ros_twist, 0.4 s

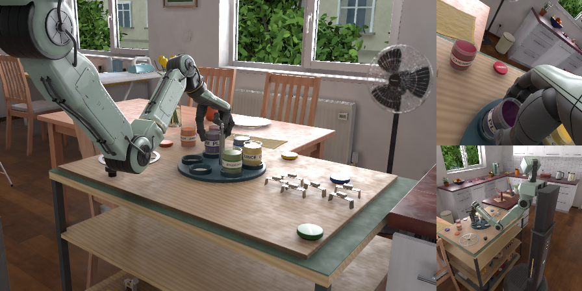R 720 144 96, 0 0 -100, 95 -32 0, 49, tips 20 21 149, 31 89 150, 8 89 150, -14 52 67. Base. Camera -305 -811 457, 71 65 -27, 67 -74 1

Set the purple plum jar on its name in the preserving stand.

twist: {linear: {x: 0.002, y: 0.001, z: -0.031}, angular: {x: 0.00, y: 0.00, z: 0.00}}
gripper: {position: 0.036}
thumb: {thumb_x: -0.003, thumb_y: -0.063, thumb_z: 0.013}
index: {index_x: 0.002, index_y: 0.031, index_z: 0.005}
middle: {middle_x: -0.001, middle_y: 0.034, middle_z: 0.008}
ring: {ring_x: 0.000, ring_y: 0.000, ring_z: 0.000}
cmd_vel: {linear: {x: 0.000, y: 0.000}, angular: {z: 0.000}}
